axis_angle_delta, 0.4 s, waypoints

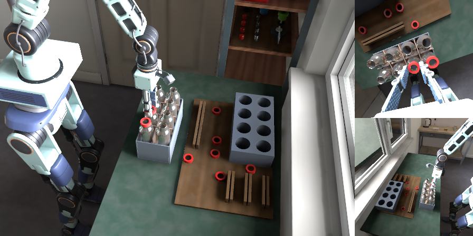R 407 11 194, 1 0 -100, -8 -100 0, 36. Base. Camera 669 -811 1101, -13 65 -75, 98 21 1

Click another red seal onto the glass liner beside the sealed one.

position: -0.2 0.0 -1.3; rotation: 0.02 0.98 0.19 0.5; gripper: 0.1
base: 0.0 0.0 0.0
